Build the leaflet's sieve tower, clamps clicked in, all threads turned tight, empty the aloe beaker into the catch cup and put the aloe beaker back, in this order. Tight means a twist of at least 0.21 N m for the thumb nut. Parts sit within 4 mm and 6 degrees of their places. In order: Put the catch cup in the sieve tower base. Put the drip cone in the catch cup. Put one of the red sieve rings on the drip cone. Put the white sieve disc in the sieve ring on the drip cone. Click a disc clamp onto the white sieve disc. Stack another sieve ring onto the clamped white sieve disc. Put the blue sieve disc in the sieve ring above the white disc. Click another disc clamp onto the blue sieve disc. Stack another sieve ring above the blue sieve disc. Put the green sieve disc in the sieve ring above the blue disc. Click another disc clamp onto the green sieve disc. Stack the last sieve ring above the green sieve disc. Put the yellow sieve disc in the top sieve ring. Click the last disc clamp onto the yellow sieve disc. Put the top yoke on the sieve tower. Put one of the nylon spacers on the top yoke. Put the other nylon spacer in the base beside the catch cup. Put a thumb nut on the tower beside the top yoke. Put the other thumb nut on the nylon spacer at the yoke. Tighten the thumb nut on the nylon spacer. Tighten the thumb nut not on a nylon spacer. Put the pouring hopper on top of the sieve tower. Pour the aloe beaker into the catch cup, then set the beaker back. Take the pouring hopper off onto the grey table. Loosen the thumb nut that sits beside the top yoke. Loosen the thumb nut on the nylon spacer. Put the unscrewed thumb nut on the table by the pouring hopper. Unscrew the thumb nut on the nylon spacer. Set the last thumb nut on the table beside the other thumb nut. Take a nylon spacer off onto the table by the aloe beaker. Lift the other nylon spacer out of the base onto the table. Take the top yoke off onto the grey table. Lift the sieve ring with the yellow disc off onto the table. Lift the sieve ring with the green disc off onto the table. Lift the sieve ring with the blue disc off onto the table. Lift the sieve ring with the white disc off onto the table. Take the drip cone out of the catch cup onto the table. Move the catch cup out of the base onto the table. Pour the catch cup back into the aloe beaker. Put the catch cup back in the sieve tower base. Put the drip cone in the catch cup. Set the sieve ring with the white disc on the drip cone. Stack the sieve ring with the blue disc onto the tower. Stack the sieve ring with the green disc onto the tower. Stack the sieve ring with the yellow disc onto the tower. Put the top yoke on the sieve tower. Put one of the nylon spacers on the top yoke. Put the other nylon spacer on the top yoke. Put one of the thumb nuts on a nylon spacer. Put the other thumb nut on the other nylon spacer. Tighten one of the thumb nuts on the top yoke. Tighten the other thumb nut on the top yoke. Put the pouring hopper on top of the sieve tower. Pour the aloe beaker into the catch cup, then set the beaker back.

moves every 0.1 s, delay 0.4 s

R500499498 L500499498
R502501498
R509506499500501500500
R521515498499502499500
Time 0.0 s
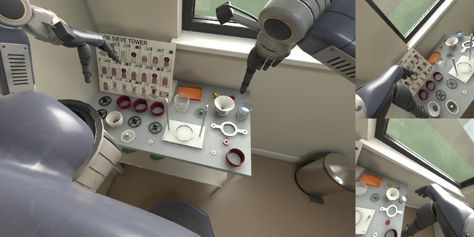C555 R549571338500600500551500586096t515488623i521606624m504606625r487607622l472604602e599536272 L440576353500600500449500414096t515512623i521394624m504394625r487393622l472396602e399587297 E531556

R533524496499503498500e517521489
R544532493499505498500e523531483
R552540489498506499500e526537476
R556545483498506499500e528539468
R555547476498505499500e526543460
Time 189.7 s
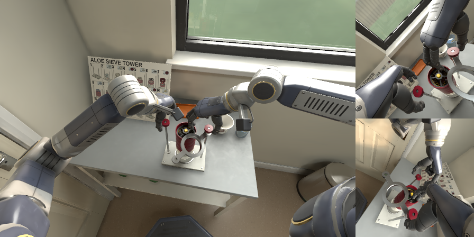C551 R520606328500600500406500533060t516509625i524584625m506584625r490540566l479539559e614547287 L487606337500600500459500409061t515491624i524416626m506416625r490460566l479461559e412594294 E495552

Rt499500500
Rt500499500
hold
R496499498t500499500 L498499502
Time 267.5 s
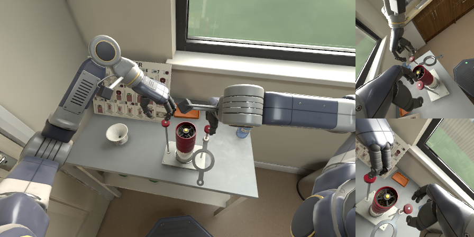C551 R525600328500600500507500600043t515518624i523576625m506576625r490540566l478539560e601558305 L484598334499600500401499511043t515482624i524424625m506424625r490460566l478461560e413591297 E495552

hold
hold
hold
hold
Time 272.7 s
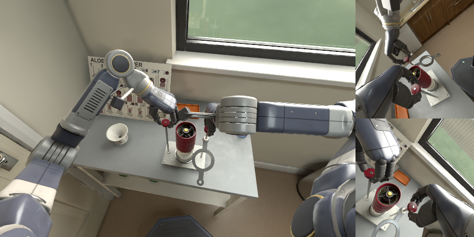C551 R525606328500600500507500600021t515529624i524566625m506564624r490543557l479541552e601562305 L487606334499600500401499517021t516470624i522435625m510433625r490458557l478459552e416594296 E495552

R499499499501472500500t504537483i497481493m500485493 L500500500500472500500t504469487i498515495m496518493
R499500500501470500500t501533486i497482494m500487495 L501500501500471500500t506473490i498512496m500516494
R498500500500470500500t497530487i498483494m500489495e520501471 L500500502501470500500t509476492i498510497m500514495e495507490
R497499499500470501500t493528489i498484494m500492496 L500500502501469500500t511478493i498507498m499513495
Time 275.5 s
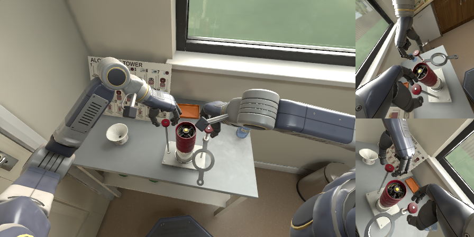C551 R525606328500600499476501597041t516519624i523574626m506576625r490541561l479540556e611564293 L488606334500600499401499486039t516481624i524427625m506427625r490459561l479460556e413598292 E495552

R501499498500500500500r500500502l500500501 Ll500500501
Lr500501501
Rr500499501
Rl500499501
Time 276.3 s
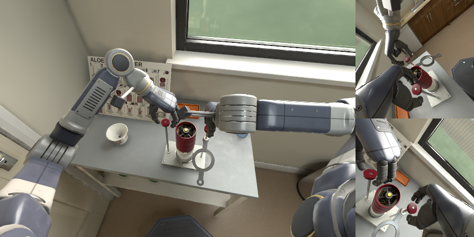C551 R525605328500600500507500600038t515520625i523573626m506573625r490540566l478540559e601559305 L488605334500600499401500517038t516480624i524427625m506427625r490460566l478460559e415593297 E495552

hold
hold
R499500498t500509500i501494500m500492501 L499500498t499491500i500508500m501508500
Rt500511500m500489501 L498500498t500495499i499502500m500502500
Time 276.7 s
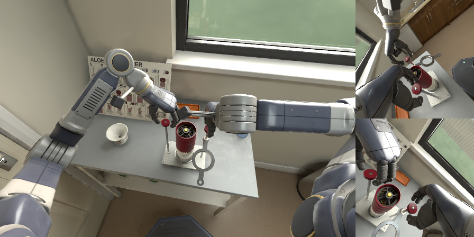C551 R525605328500600500507500600038t515520625i523573626m506573625r490540566l478539560e601559305 L487606334500600500401500517038t516480624i524427625m506427625r490460566l479461560e415593297 E495552

R499500498t500505500i500494500m500495500 Lt501478494i498510498m500509497r500499498l500500498
Rt500499499i500493499m500495499 L499500499t500496500i500504500m500505500r500499500l500499500
R500500499t502519494i499490497m500490496r500501499l500500499 Lt500504501i500500501m500501501
R500500499500498500500t504538484i498483493m499481491r500500497l500500497 L500500499500498500500t502485496i499507498m500507498r500500499l500500499
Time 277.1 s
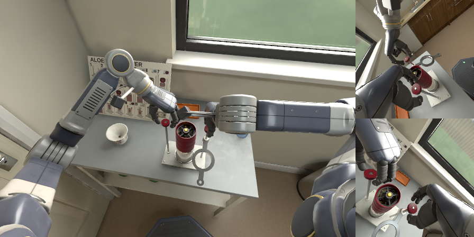C551 R525605328500600500507500600031t515524625i524571626m506570626r490540566l479539560e601559305 L487606334500600499401500517031t515476625i524430625m506431625r490460566l479461560e415593296 E495552

R500500499500489500500t507550472i496477490m499476487 L500500499500489501500t504464484i498517494m499516492r500500497l500500497
R500499499500479500500t507549472r500500497 L499500499500479500500t506453474i497524490m499523488
R500499499500474500500i497477491r500500497l501501497e524501472 L500499499501474500500t506456475r500500497l501500497
R501499500501473500500t505545475m504480489 L501499499500473500500t506455475i496525490m499524489r499500497l501499498
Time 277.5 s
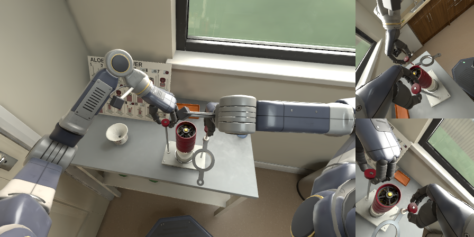C551 R525606328500600500507500600022t515527624i524564625m506564625r490540565l479539559e601560305 L487606334500600499401500516026t515474624i524432626m506433625r490459566l479460560e415594296 E495552

R501499500501473500500t502542478i498477491m505482491r500500497 L501499499500473500500l501499498
R500499501500473500500t498535483i495483493m506484492r500500497l500500498 L500499499500473500500r500500497l500500498
R500498502500472501500t494527489i494487495m506487494l500500498e513500477 L500500499500473500500t506458477i496522492m499521490l500500498
R498499500500472501500t488521492i495488496m503491496r500501497l500500498 L500500500500473500500t505461480i497520493m499519491r500499497l500500498
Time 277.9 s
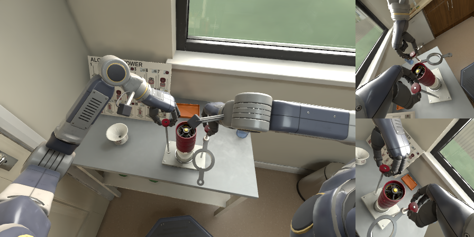C551 R525606328501600499476501597017t519531623i525565625m500560624r490540561l479540555e608560297 L487606334500600500401500485020t515469623i524434625m507434624r491460562l479461556e413597293 E495552

R497499499501472501500t484517494i496489497m502494497l500501498 L500499500500473500500t505464483i497517494m499517493l500499498e502502499
R497498499501472501500t483515495i497490497m502495498r499501499 L500500500500473500500t504466485i498516494m499516493r500499498
R497498499500472501500r499501499 L500500500500473500500t504468487i497515495m500514494r500499498l500499499
R497499499500474500500t484520492i497486496m502492496r499502499l500501499 L500500500500475500500t503470487i498514495l500499499
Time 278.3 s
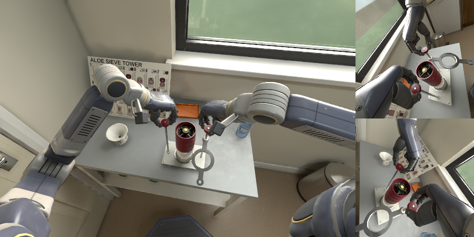C551 R525606328501600499440501580017t526532623i526566625m504561624r491540558l479540553e615562286 L487606334500600499415500447020t515471624i523435625m506435624r490460559l479460553e412601289 E495552

R500499501501483500500t487527489i498486496m501485494 L500500500500484500500t503471489m500513495r499499499
Rt488530487i498486495m501484493 Li498514496m500512495r499499499
Rt488531486m500484493 Lt503468487i498515495m500514494
R500499501t487530487m500485493r500501500 Lt503467486
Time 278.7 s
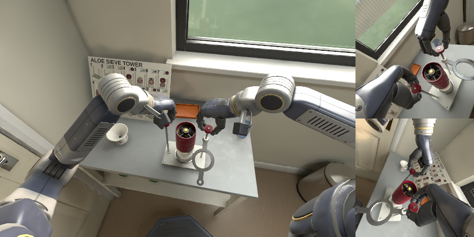C551 R525606328500600500413500550020t522529624i523565625m505564625r490541557l479541551e617564283 L487606334501600500443500418021t516471624i524435625m506435624r490458557l478459552e414602289 E495552

Rt494522492i499490497m500489495
Rt496508498i500497499m501496499r500500499 Lt503466485i497516494m499515493
R501498501500502500500t500499500i500501500m500501500r500499500
R500498500500516499500t499498500i500502500m500502500
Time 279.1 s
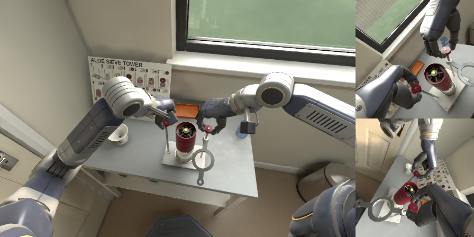C551 R525606328500600500409500541019t521529624i523563625m506564625r490543556l478542551e617565283 L487606334501600500451500413021t516471624i524435625m506435625r490457556l478458551e416603290 E495552

R500499500500532499500t499497500i499503500m500503500e500482503 Lt504464483i498517494m500516493
R500499499500539500500t499496500i499504500m500504500 Lt504463482i498518494
R500499499500540501500t496493500i499508500m500507500r500498503l501498502 Lt504462482
R499500499500540500500t495494500i500506500r500499506l500498505
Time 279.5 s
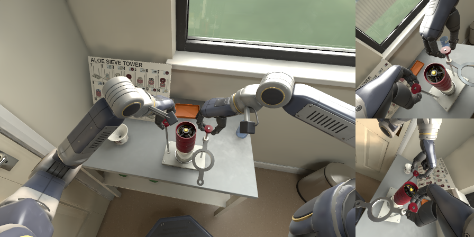C551 R525606328500600500411500545023t523528624i524565625m506566626r490542556l478542550e617565283 L487606334501600499451500413021t516471624i524435625m505436624r490457556l478458551e416603290 E495552

R499500500500541500500t495497500i500503500r500499505l500499504e475493539 Lt503464483
R499500500500541500500t497499500l500499506 Lt503465484i497517494m500515493
R499499499500538500500t498500500r500500502e464494542 Lt503466485i497516494m500514494
R500499499500524500500r500500502l501499504 Lt502467486i497515495
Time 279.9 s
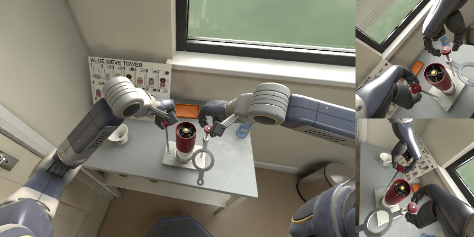C551 R525606328501600500450500587034t520522624i523572625m506571626r490541557l479541552e616560286 L487606334501600499451500413020t516471624i525435625m505435624r490457556l478458551e416603290 E495552

R500500499500509499500r500500502 Lt502468487m500513495
Rr500500502 Lt502469487
R500500499499500500500r500500502 Li497515495
Rr500500502
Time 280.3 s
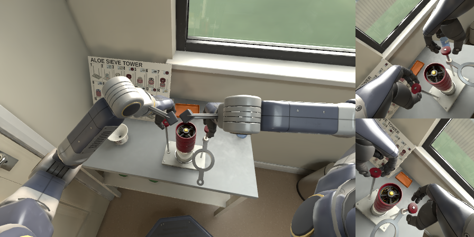C551 R525605328500600501503499600038t516520624i523573625m506574626r490541562l478539558e604557303 L487606334501600499451500413020t516471624i525435625m505436624r490457556l478458551e416602290 E495552

hold
Rt500504500i500497500m500495499
R501500499t500511500i500490500m500489499
R501501499t501513498i500495499m500493498r500500499l500501499
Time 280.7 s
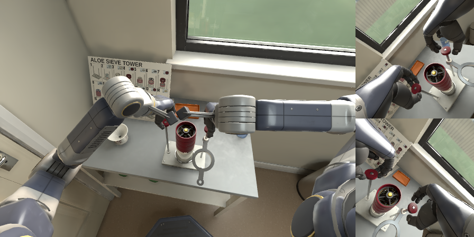C551 R525606328500600500507500600038t515520624i523573625m506574626r490540565l479539559e601557305 L487606334501600499451500413021t516471624i524435625m505435625r490457556l478458551e416602290 E495552

Rt500501500i500499500m500498500r500500501l500501500
R500500499t500505499i500498500m500498500
Rt502525492i499486497m499488496r500500499l500500499
R500500499500498500500t505543480i497477493m499479491r500500497l500500497
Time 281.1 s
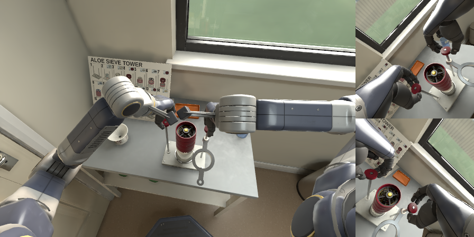C551 R525606328500600500507500600026t515526624i523567625m506567625r490540566l479539559e601557305 L487606334501600499451500413021t516471624i524435625m505435625r490457556l478458551e416603290 E495552

R500500499500488500500t507548472i497475489m499477487l501500497
R500499500500477500500m499477488r500500497
R500499500501472500500t506547473i496474489r500500497l501501498e525500470
R500499501501471500500t504543476i494475490m505483492l500500498
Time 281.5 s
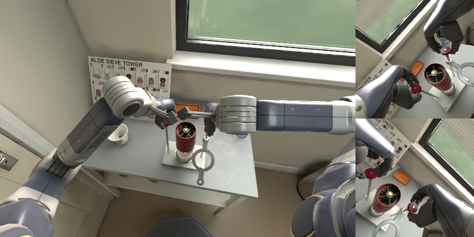C551 R525606328500600500507500600022t515528624i524566625m506565625r490540565l479540559e602557305 L487606334501600499451500413021t516471624i524435625m505435625r490457556l478458551e416603290 E495552

R498499501500471500500t500539480i494476491m504487494r500500497l500500498
R497499501500470501500t495534485i495479493m503490496r500500497l500500498
R496499499500469501500t489529488i495482494m501494497l500501498e512503478
R496499499500470501500t485522492i496486496m502498499r500501497l500501498e509501484
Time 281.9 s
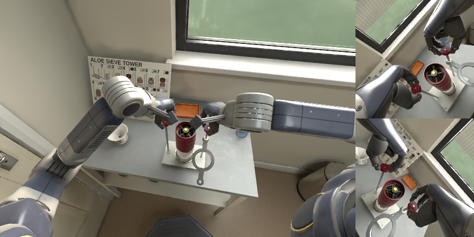C551 R525606328501600500474500597016t521531623i526566625m501559622r490540562l479540555e609557296 L487606335501600500451500413021t515471624i524435625m505435625r490457556l478458551e416602290 E495552

R495499498500470501500t482517494i498488497m502500500l500501498 L499500500501500500500t501469487i498514495m501512495
R496499498500469501500t483515495i498489497m501500500
R497500499500469500500i499487497m501497499r499501499l500501499
R497500499500472500500t487520493i499486496m501494498
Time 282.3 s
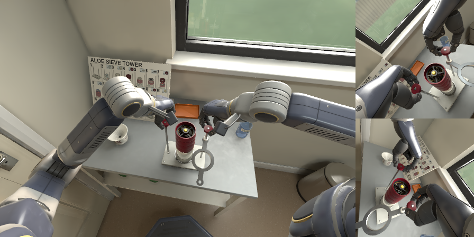C551 R526607329501600500436501577017t527531623i524567626m505559623r490540558l479541553e616559285 L487607334500600499451500413021t515471624i524435625m505436625r490457556l478458551e416603290 E495552

R498499499500482501500t488527489i498483494m501491496r499502499
Rt489529488m501490496
R499500499501498500500
hold
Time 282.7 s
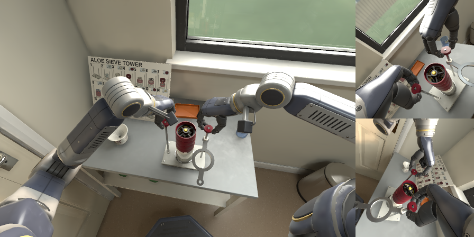C551 R525606329501600500410501543021t521529624i524566626m505562624r490541556l478542551e617561283 L487606334500600500451500413021t515471624i524435625m506435625r490457556l478458551e416603290 E495552

Rt491530487
Rt495523492i498488496m500492497
R499499499t497508498i499496499m500497499
R499499499500502500500t500499500i500501500m500501500
